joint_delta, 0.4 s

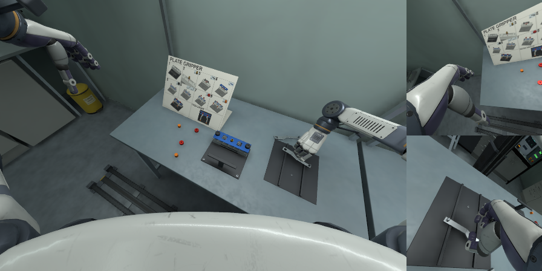R joints 67 68 -88 76 113 -93 -134, 419 -452 58, 2 -1 -100, -75 66 -3, 12, tips 17 27 106, 18 65 107, 6 43 74, -10 40 66, -22 39 59. L joints 64 59 -18 119 70 -113 37, 472 337 413, 0 0 -100, -100 0 0, 96, tips 15 12 123, 21 -106 124, 4 -106 125, -13 -107 122, -28 -104 102. Torso joints 776. Camera 122 1 627, 58 1 -82, 1 -100 0

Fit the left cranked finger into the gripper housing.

R458467496451493529465500t500501501i500501500m500500500r500500500l500500500 L500501501500500500500500
